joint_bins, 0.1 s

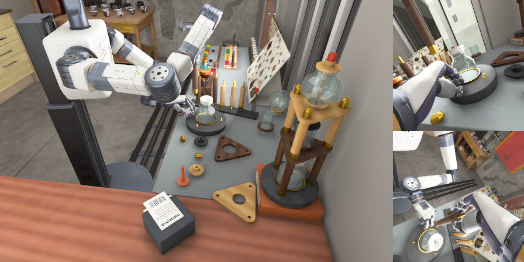R joints 90 27 -64 85 116 -91 -47, 504 -37 311, 1 0 -100, -35 94 0, 18, tips 15 29 124, 24 61 125, 6 62 125, -10 42 56, -22 42 51. L joints 45 16 -92 113 -30 -92 102, 481 -66 48, 59 -22 -77, -80 -13 -58, 3, tips 15 -38 125, 24 -56 126, 6 -56 125, -10 -40 66, -22 -39 59. Torso joints 638. Base. Camera 425 -1056 710, 7 79 -61, 100 -9 0

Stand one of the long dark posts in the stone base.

122 137 130 131 130 123 116 10 128 128 128 128 128 128 128 128 128 128 128 128 128 128 128 128 128 128 128 128 128 128 69 128 128 128 128 128 128 128 128 128 128 128 128 128 128 128 128 128 128 128
